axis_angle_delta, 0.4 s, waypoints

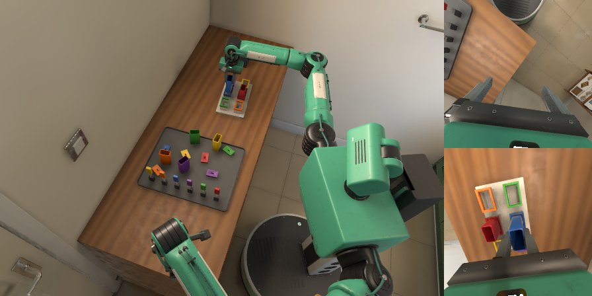R 334 -768 949, 0 0 -100, 94 -34 0, 27. L 617 117 1092, 0 0 -100, 0 100 0, 110. Base. Camera 558 349 2052, -11 -54 -84, -99 11 6

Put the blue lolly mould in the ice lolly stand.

right position: -0.1 0.0 -3.1; rotation: -0.22 -0.98 -0.04 0.1; gripper: 0.0
left position: 0.0 0.0 0.0
base: 0.0 0.0 0.0
